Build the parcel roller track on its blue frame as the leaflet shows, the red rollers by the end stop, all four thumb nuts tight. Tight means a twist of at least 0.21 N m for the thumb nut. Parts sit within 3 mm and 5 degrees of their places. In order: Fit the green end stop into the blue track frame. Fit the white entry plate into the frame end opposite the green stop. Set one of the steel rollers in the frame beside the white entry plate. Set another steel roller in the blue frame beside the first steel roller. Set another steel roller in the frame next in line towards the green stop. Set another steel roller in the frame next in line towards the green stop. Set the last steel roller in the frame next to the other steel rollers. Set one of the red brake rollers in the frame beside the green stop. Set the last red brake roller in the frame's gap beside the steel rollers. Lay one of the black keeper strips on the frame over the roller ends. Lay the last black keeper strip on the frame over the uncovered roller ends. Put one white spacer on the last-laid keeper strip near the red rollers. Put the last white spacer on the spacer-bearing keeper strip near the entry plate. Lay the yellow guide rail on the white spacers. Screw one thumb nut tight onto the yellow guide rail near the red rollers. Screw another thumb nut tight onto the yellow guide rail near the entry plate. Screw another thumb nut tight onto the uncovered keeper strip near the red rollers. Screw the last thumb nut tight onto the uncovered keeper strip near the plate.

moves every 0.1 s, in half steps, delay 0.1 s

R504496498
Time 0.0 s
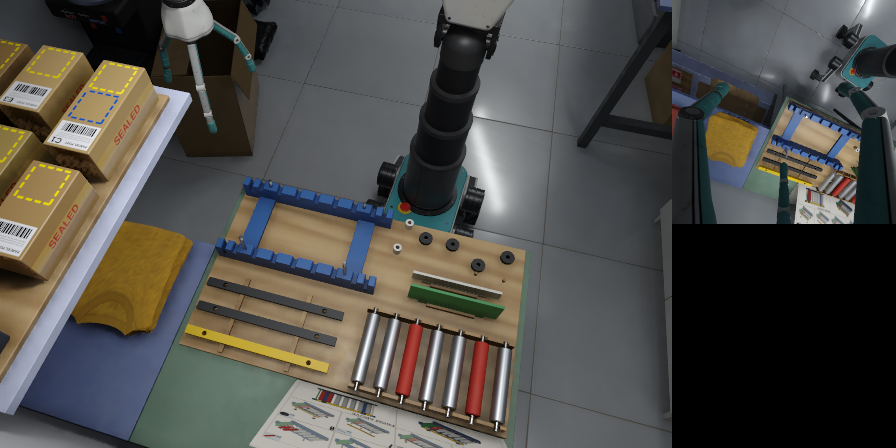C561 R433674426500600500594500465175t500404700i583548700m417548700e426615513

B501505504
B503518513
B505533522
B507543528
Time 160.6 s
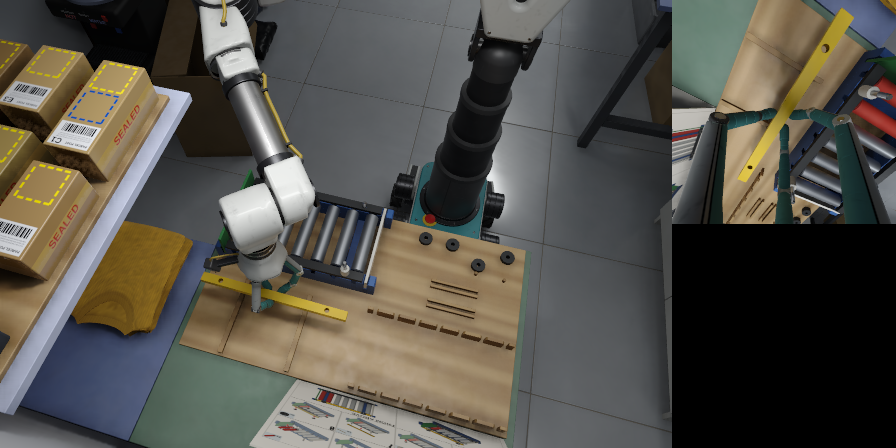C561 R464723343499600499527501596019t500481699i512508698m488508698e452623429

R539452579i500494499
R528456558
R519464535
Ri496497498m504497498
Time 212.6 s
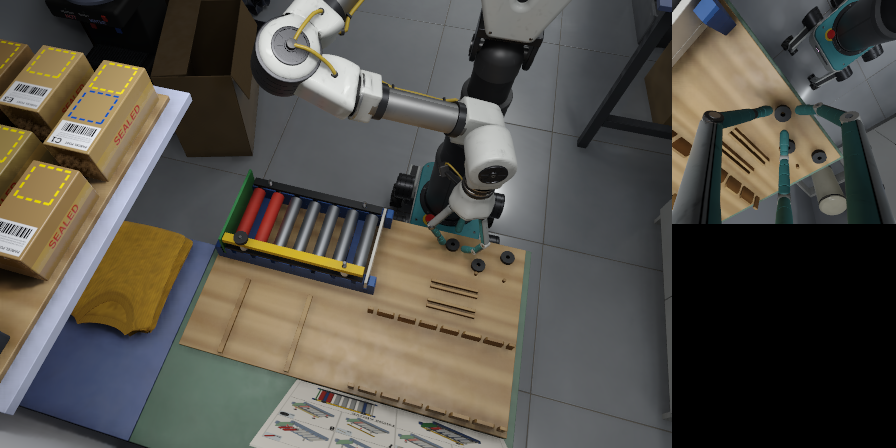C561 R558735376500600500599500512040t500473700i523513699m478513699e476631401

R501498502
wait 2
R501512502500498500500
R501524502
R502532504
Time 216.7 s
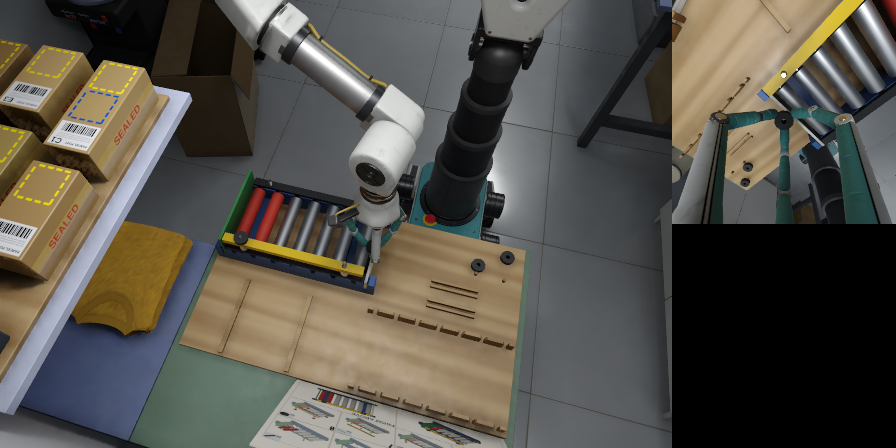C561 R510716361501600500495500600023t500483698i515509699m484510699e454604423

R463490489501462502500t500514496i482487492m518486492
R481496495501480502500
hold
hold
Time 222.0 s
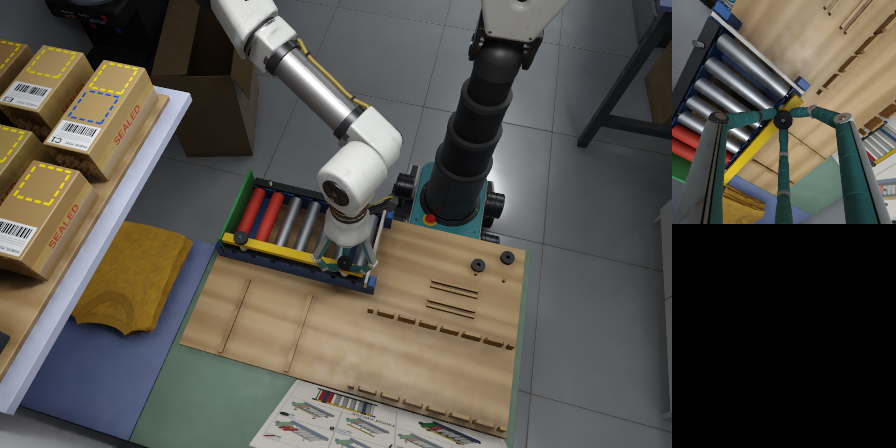C561 R498718354497600500480499402023t500482699i515507699m484509698e453610425

R501502502501650502500
R501502502500648500500e500510500
R501502502500648500500
R501502502500648500500
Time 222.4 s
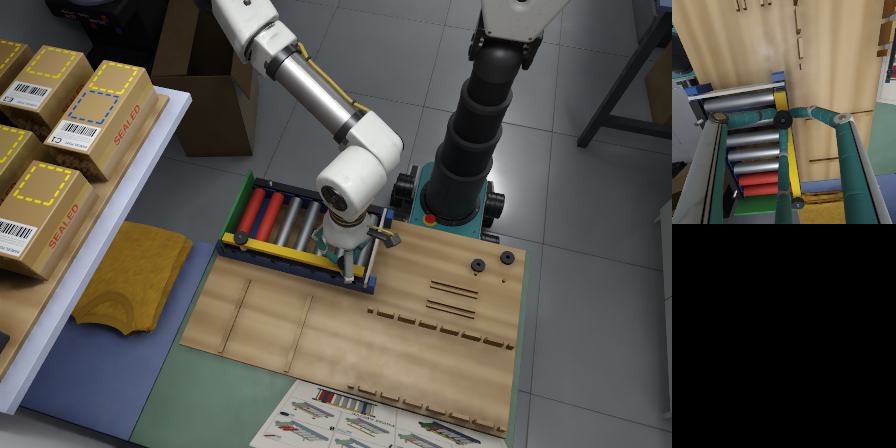C561 R498718353498600502413499451023t500481699i515507699m484509698e454611424

R502502504500648500500e495510509
R502502504500640500500
R502502504500602500500
hold
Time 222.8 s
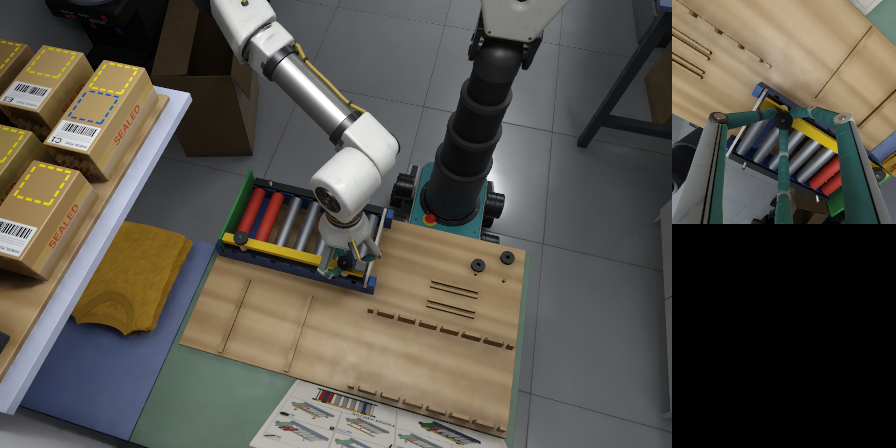C561 R498718354500600503405499530023t500482699i515507699m484509698e453612425

R503502501500522500500
hold
hold
hold
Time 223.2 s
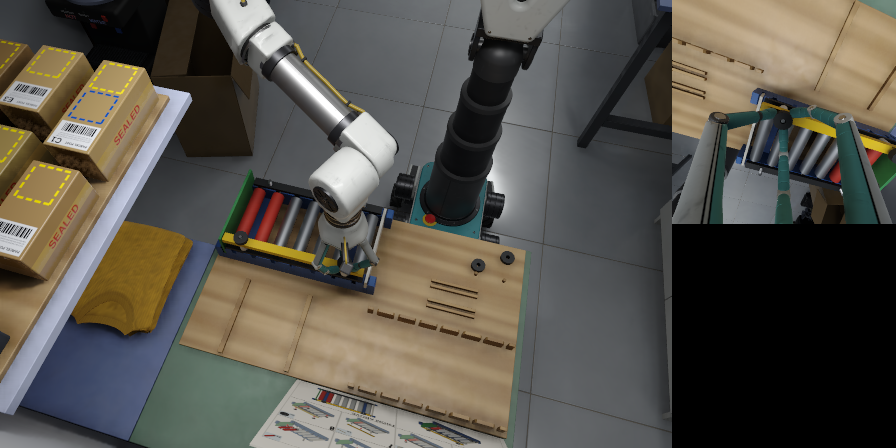C561 R498718354501600503411499545023t500482699i515507698m484509698e453613425

Rt500508498i491494497m508492497
Rt500501500i500500501m501500500
R503502503500498500500t500499500i501500500m499500500
R503502503500490500500t500498500i502500500m499500500
R503500503500448500500t500498500i502500500m498500500e501492497
R503496503500402500500t500498500i502501500m498501500
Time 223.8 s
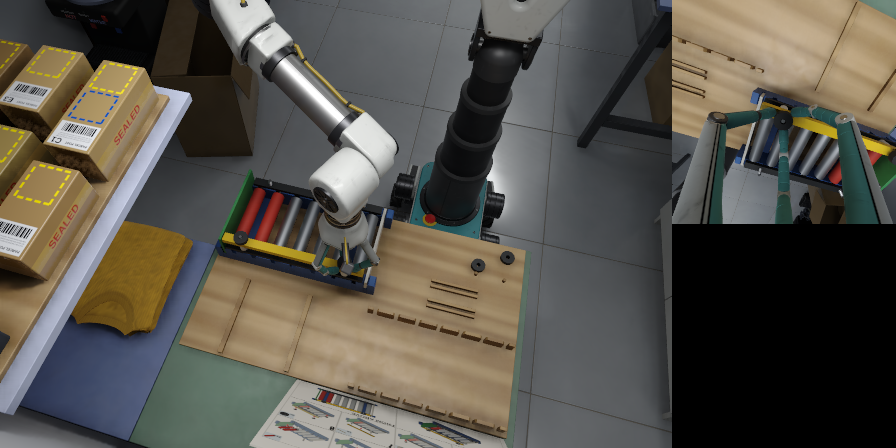C561 R498719354501600503409500541027t500479699i517509699m482510699e453613425

R504492500498368501500t500498500
R503492503498354501500i502502500e500492500
R503494503497350499500t500499500i502502500m499501500e499490503
R502494504499348498500t500499500
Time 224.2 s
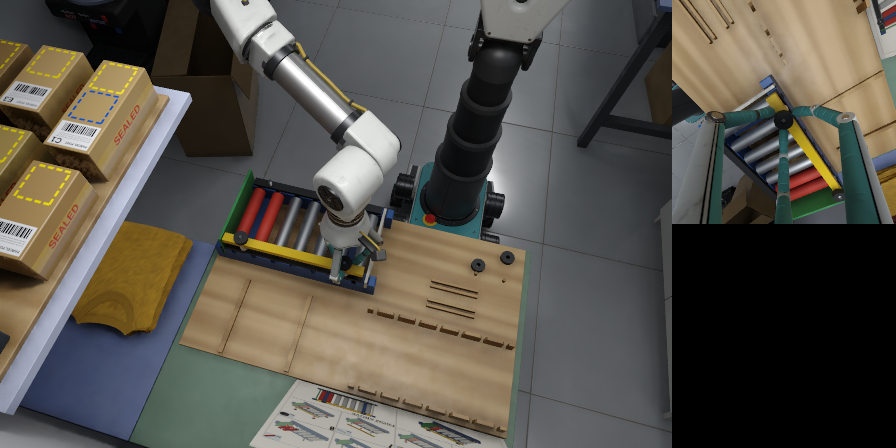C561 R498718354499600502405499470032t500477699i519510699m480511699e453612425

R503494503499348498500i501501500
R502494504499348498500e496494506
R503494501499348498500t500499500
R503494501500348500500e500490500
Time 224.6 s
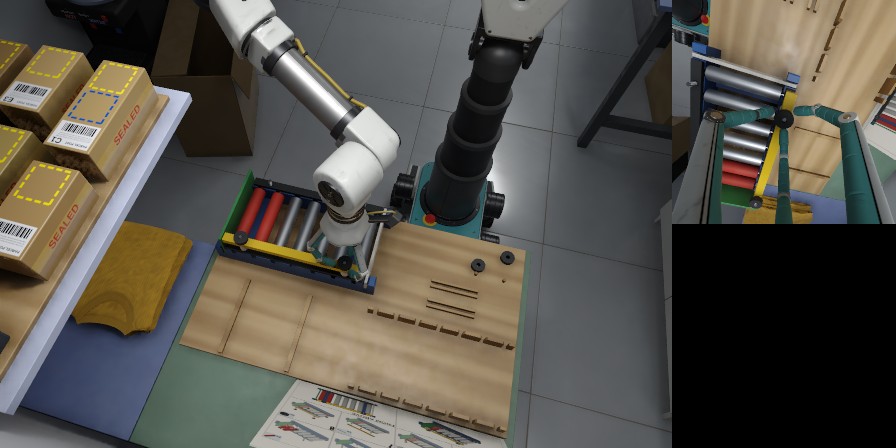C561 R498717354499600500462500408034t500476699i521511699m480511699e453610425

R503496501500348500500
R503496501500348500500
R501500502500348500500e500492500
R501498502500348500500
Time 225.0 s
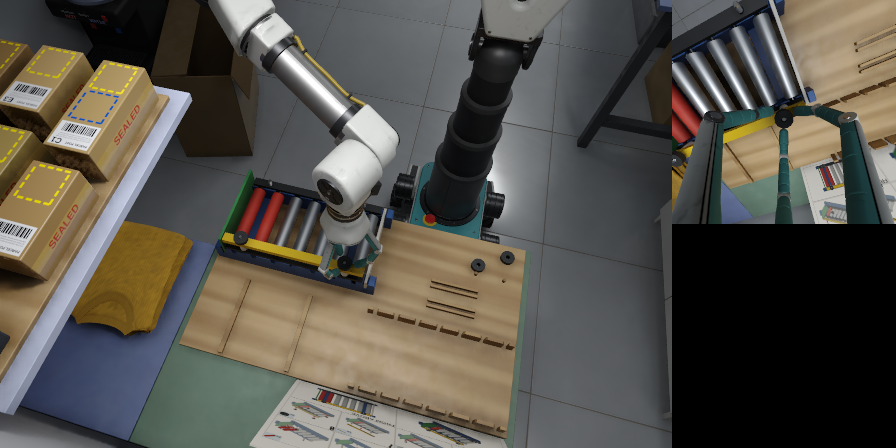C561 R498717354500600500547500412035t500475699i521512699m480511699e453609426

R503498501500348500500
R503498503501348502500e499492498
R503498501501348502500
R503496501498348501500
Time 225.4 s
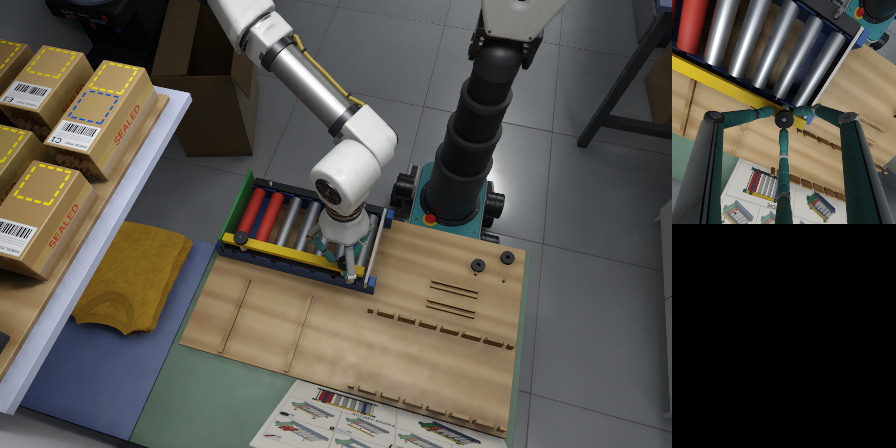C561 R498717354500600499598500479035t500475699i521512699m480511699e453608426

R503496501500348500500e501492502
R501498502500348500500
R503498501500346500500e503488497
R503498501500346500500
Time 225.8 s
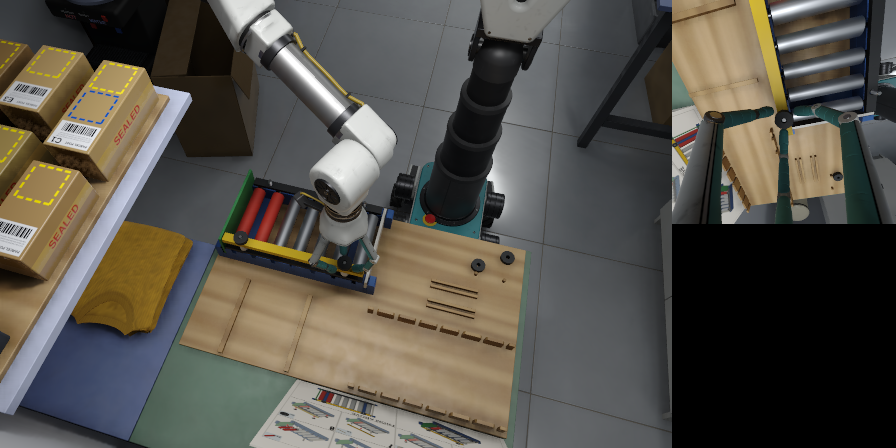C561 R498717354501600500578500562035t500475699i521512699m480511699e453606425

R503496501498348501500
R501496502498348501500e499496503
R503498501500348500500
R503498501500356500500
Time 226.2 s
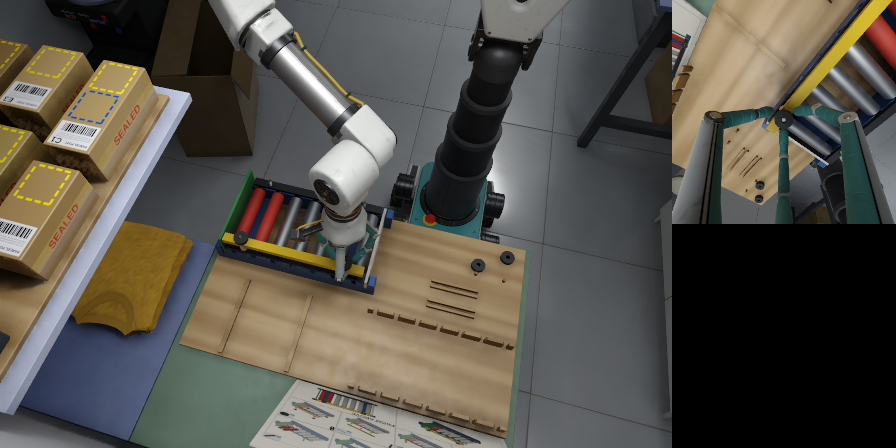C561 R498717354501600500502500600035t500475699i521512699m480511699e453605425

R503498501500396500500e500496500
hold
hold
hold
